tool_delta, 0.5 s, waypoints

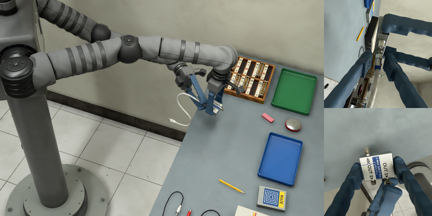R 230 1316 1218, -3 100 2, -56 0 -83, 54. L 186 1321 1229, 43 13 -89, 12 -99 -9, 21. Camera 2241, 2 74 67, 100 -2 0

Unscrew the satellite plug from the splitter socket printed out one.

R500500500500500500490 L497498496525500545500
